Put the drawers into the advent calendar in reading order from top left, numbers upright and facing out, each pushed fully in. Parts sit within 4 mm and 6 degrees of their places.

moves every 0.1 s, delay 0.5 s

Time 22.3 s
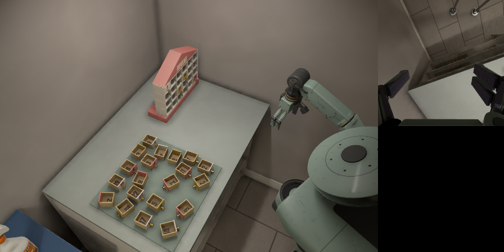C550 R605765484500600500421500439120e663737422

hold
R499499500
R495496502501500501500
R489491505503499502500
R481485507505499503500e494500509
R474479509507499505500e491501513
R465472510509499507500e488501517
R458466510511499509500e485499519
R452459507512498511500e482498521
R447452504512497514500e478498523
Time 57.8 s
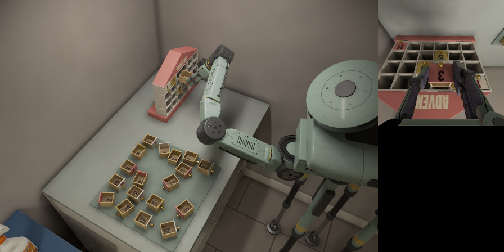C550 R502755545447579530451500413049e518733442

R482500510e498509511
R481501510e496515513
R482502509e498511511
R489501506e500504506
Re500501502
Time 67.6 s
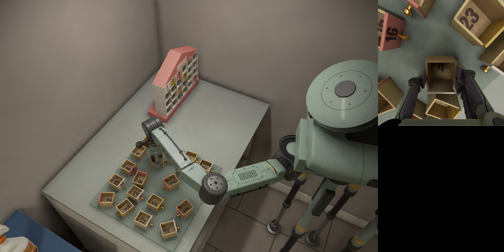C550 R458805458500600500492500600053e518755391

R500482500
R500473501
R500470500
R500477500500493500500e501486504
R500489500500481500500e501489503
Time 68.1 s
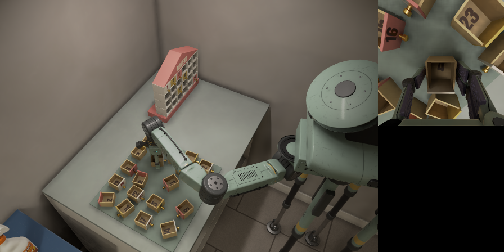C550 R458805458500600500491500600064e518755391

R500498500500468500500e501494501
R500501500500456500500
R500500500500450500500e501494500
R500500500500448500500
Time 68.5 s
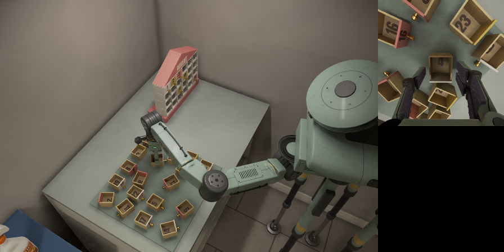C550 R458795458500600500491500600064e518751393

R500500500500449500500e502492501
R500500500500448500500
R500499500500448500500e502492501
R500499500500447500500
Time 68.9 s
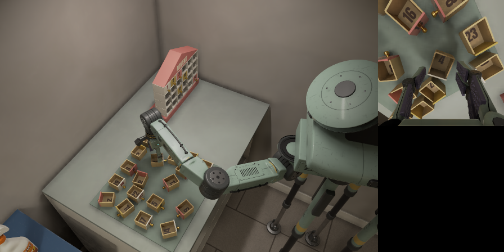C550 R458792458500600500442500581064e519747393

R500500500500448500500e503491500
R500501500501448500500
R500500500500449500500e503491501
R500500500500447500500
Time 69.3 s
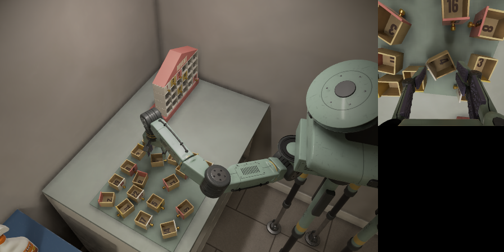C550 R458792458500600500402500518064e520744393

R500500500500448500500e503490502
R500500500500449500500
R500499500500453500500e500501500
R500500500501461500500
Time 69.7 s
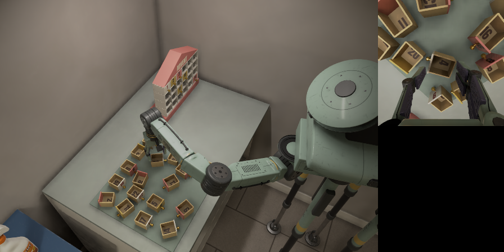C550 R458792458500600500416500445064e521741394

R501500500501472502500
R503499500500488506500
R506498500499497511500e507501484
R509498501498500515500e508506479
